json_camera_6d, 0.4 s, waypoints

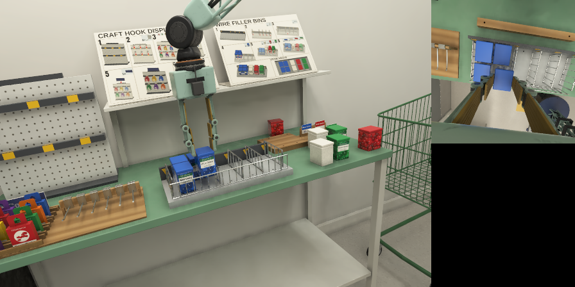R -42 7 837, 13 94 32, 94 -22 27, 55. Base. Camera 425, -12 -94 -32
{"arm": {"position": [-0.042, 0.007, 0.837], "rotation": [-0.321, -0.262, 0.910, 0.938, -0.220, 0.268], "gripper": 0.055}, "base": [0.000, 0.000, 0.000]}

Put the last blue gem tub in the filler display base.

{"arm": {"position": [-0.040, 0.017, 0.841], "rotation": [-0.322, -0.265, 0.909, 0.939, -0.214, 0.270], "gripper": 0.043}, "base": [0.000, 0.000, 0.000]}
